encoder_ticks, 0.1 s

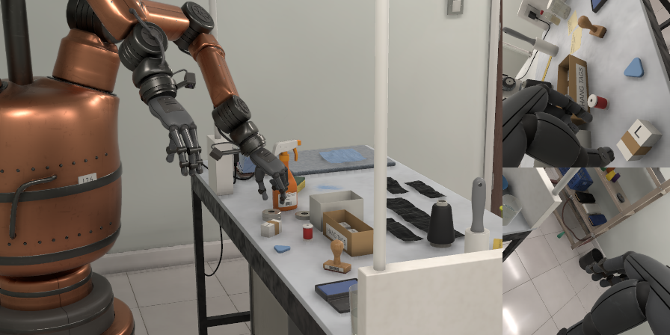R joints -46 63 -22 92 -70 18 98, 538 100 303, 0 0 -100, 100 0 0, 81, tips 13 -10 103, 18 89 104, 3 90 105, -11 90 102. L joints 120 78 54 120 11 -37 -117, 218 489 91, -7 15 -99, -94 -33 2, 22, tips 12 -15 104, 13 -64 105, 5 -37 62, -8 -34 55. Torso joints 198. Camera 1777 -521 656, -82 50 -26, 53 85 -3
1528,2763,1800,3099,1249,2253,3167,81,13,-10,103,18,89,104,3,90,105,-11,90,102,3416,2934,2662,3417,2178,1632,712,22,12,-15,104,13,-64,105,5,-37,62,-8,-34,55,198

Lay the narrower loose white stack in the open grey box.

1527,2763,1799,3099,1248,2253,3168,81,13,-10,103,18,89,104,3,90,105,-11,90,102,3436,2955,2660,3415,2143,1643,713,23,12,-15,104,13,-63,105,5,-37,62,-8,-34,55,198
